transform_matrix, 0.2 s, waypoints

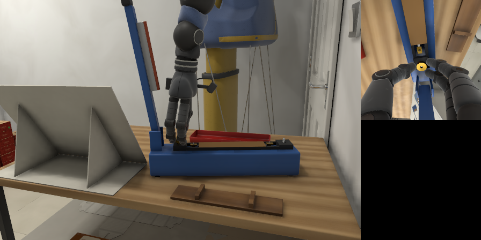R 256 -1003 110, -12 -5 -99, 34 -94 0, 23, tips 0 -23 176, 15 22 178, -15 21 178. Base. Camera 693 -1597 356, -57 78 -27, 81 58 -4
matrix: 0.933 0.340 -0.117 0.256 0.337 -0.940 -0.047 -1.003 -0.126 0.005 -0.992 0.110; gripper: 0.023; thumb: 0.000 -0.023 0.176; index: 0.015 0.022 0.178; middle: -0.015 0.021 0.178
base: 0.000 0.000 0.000

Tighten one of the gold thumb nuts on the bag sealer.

matrix: 0.740 0.666 -0.092 0.254 0.661 -0.746 -0.086 -1.003 -0.126 0.003 -0.992 0.111; gripper: 0.025; thumb: 0.000 -0.024 0.176; index: 0.015 0.023 0.178; middle: -0.015 0.022 0.178
